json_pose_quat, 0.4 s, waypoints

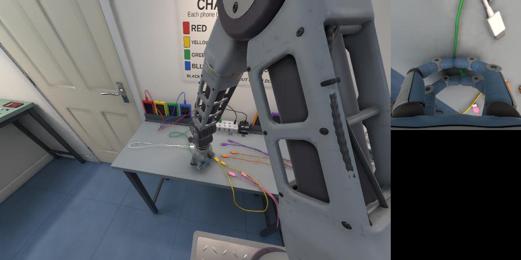R 650 222 849, 4 -3 -100, 80 -60 5, 0, tips 19 -8 131, 18 4 131, -18 14 125, -18 3 127. Base. Head 9 42. Camera 281 202 1415, 73 11 -67, 15 -99 0
{"arm": {"position": [0.650, 0.222, 0.849], "rotation": [0.022, 0.894, 0.448, 0.012], "gripper": 0.000, "thumb": [0.019, -0.008, 0.131], "index": [0.018, 0.004, 0.131], "middle": [-0.018, 0.014, 0.125], "ring": [-0.018, 0.003, 0.127]}, "base": [0.000, 0.000, 0.000], "head": [0.151, 0.740]}

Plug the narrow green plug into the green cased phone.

{"arm": {"position": [0.651, 0.222, 0.850], "thumb": [0.019, 0.009, 0.120], "index": [0.018, -0.020, 0.113], "middle": [-0.018, 0.001, 0.119], "ring": [-0.018, 0.019, 0.116]}, "head": [0.150, 0.740]}
